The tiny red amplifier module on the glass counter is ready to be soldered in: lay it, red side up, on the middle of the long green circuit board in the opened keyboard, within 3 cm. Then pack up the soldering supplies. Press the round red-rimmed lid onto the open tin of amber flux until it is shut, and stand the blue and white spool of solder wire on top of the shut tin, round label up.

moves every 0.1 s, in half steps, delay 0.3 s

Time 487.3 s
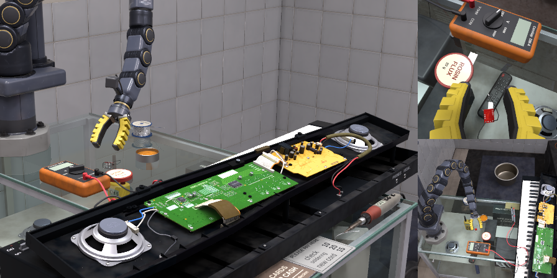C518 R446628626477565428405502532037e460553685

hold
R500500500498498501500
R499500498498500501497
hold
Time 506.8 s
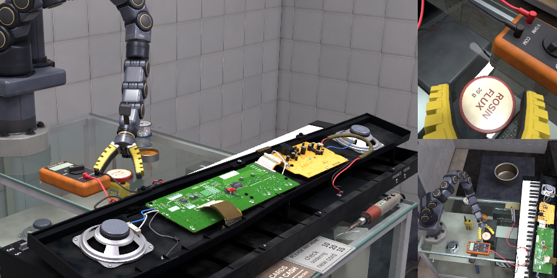C518 R455640609492558419401500510065e460568673

hold
hold
hold
R501484502
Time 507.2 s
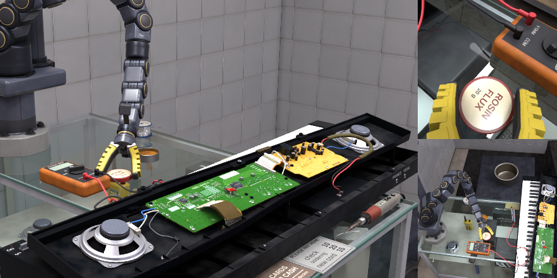C518 R455639609492557419401500510055e460568673

R504466507
R516462530500498500500
R528472555500496500500e512460537
R538482570500496500500e516464539
R544488576500496500500
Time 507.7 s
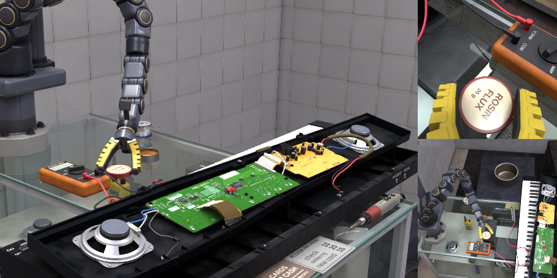C518 R455636609492557418400500510055e460565675

R539492572500496500500
R529494557500496500500
R521496541
R515498526
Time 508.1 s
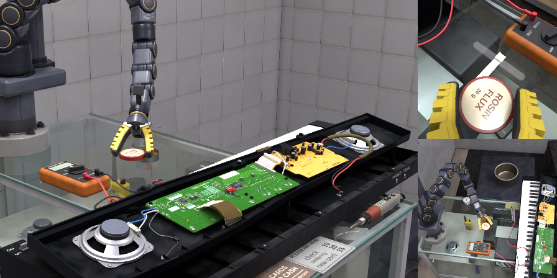C518 R464631626495558418400500506055e463557686

R508500512
R502500504
hold
hold
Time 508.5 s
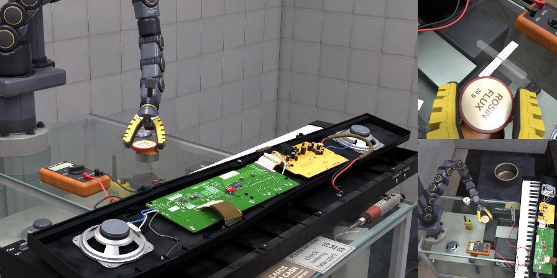C518 R468630633496558418400500505055e463555689

R501504515
R504510529
R503514532
R501518524
R501516511
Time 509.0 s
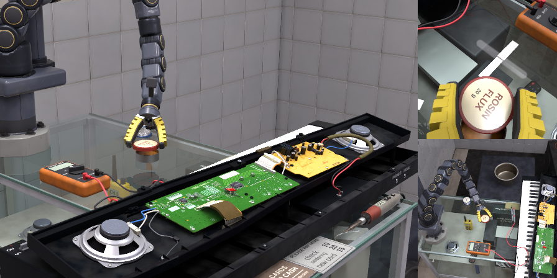C518 R468630636496558419400500505055e463556691

R501512502500500500490
R500510500
R500512500
R500512500
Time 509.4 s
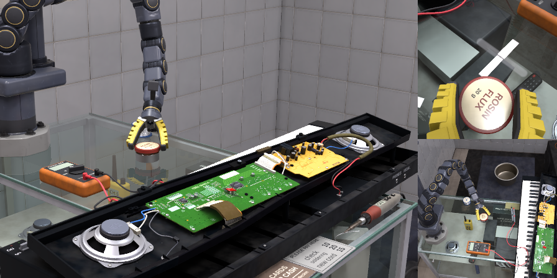C518 R468634640496558418400500505055e464559693

R501512502
R500512500
R500516500
hold
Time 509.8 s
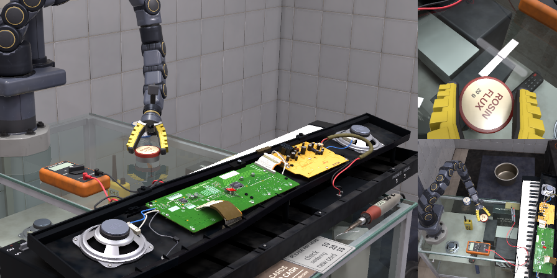C518 R468636640496557418400500505055e464561693

R500512500502500499490
R500508500500500500490
R500508500500500500490
R500508500502500499490
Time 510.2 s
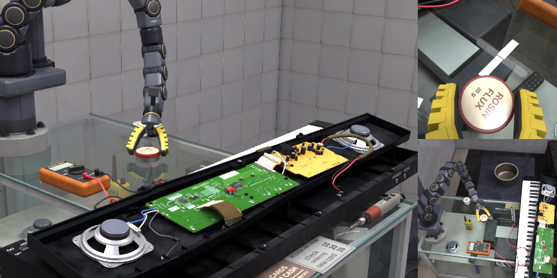C518 R468637640496557418400500505056e464562693

hold
hold
R500504500
R500500500500500500510
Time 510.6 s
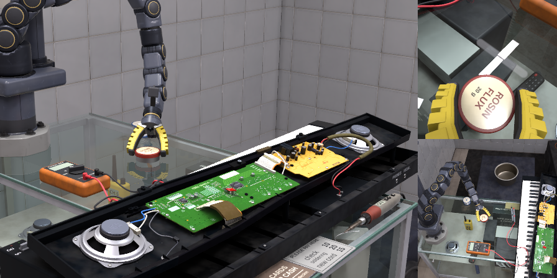C518 R468637640496557418400500505056e464562693

R500500500500500500505
hold
hold
hold
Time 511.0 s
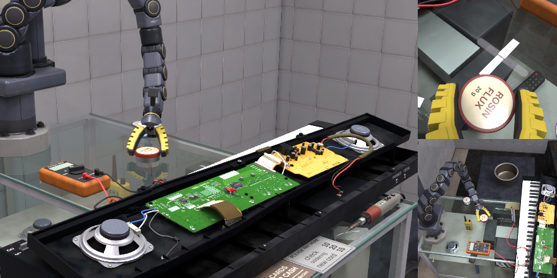C518 R468637640496557418400500505067e464562693

hold
hold
R500482500
R499464507500498500500
R496460531500496500500
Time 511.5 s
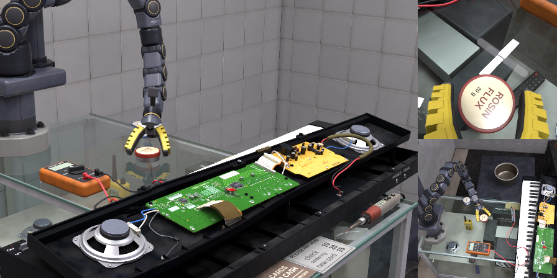C518 R468637640496558418400500505062e464562693

R491466556501492502500
R487476576501488502500
R486484586500486500503
R485490589500482500500
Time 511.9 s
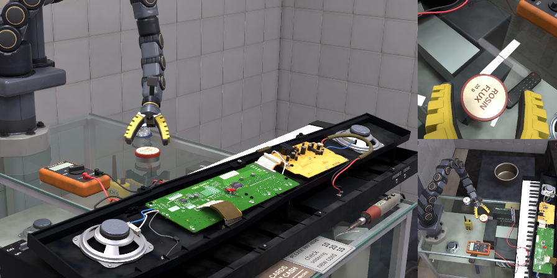C518 R467630647499558419400500502062e459554700

R485492584500480500500
R491496552
R497500517
Re489504505
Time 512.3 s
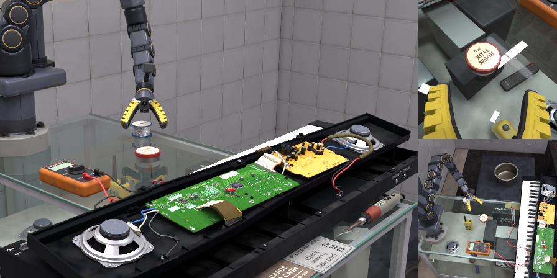C518 R464627663508558419400500490067e451552712

R497500508500496500500
R494500541500486500500e455504534
R488500573500476500500
R487500576501474502500
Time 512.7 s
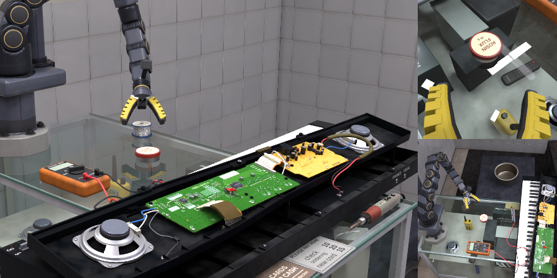C518 R463627668512558419401500486067e444552718

R490500564501478502500
R493500544502486499500
R496502527502490499500
R497502513
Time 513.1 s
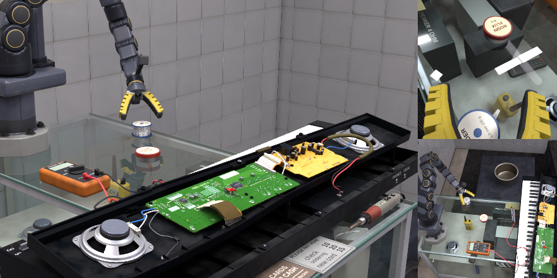C518 R460627683525558423405500469067e432552728

R500500504
hold
hold
R504514503500500500494
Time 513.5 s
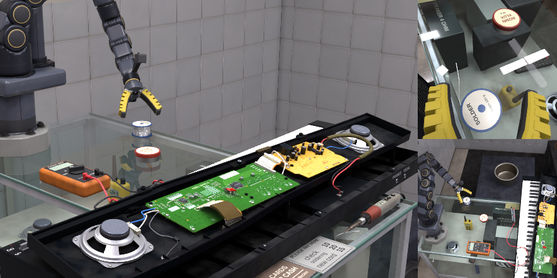C518 R460627687528559424406500465067e429552730

R506528508
R504536507
R502534504
R501524502
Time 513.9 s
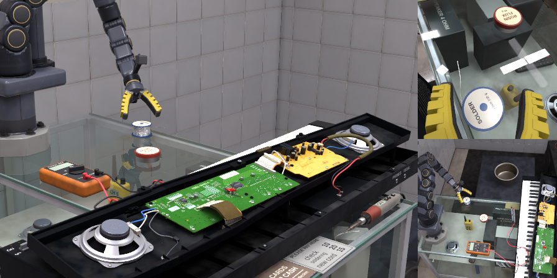C518 R460629687528559424406500465062e429553730

R500514500
R500508500500500500500
hold
hold
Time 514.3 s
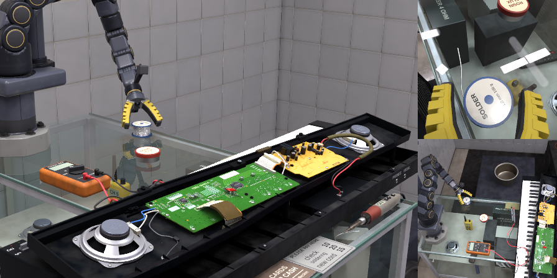C518 R461635688528559424406500465062e432559730

hold
R500498500500500500475
hold
R500500500
hold
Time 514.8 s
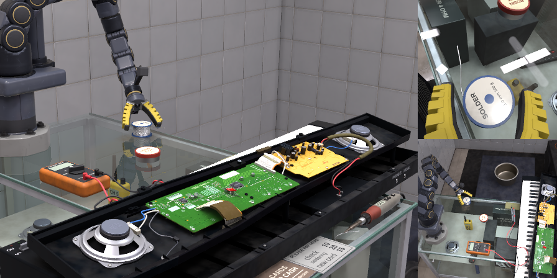C518 R461636688528559424406500465062e432560730

hold
hold
hold
hold
R502480499
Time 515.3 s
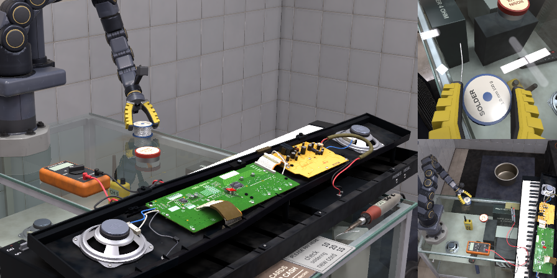C518 R461635688528559424406500465048e432560730

R501460493
R503454467500502500500
R508458437
R513474412500502500500
R513490399498504501500
R516498395500504500500
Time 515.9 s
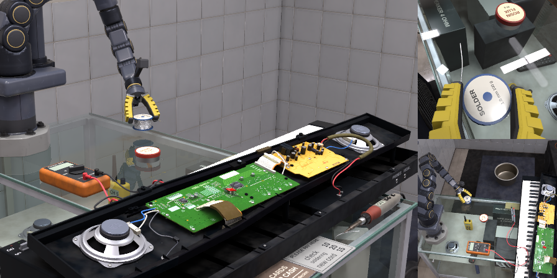C518 R461629685528559424406500465048e431554729

R515500393500504500500
R516498395499504498500
R514500401
R510512423500502500500
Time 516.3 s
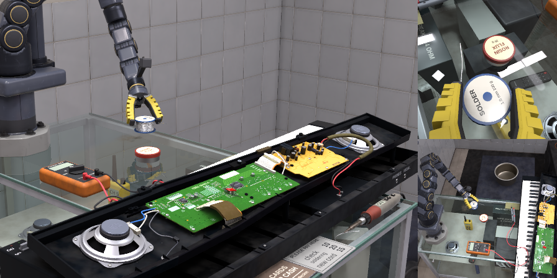C518 R465626661526559423405500468048e438554716

R506520450
R504522478
R501516493e511512490
hold
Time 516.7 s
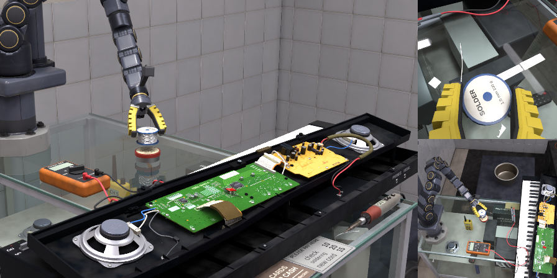C518 R468628643524558422404500470048e442560706

hold
hold
R500502500500500500517
hold
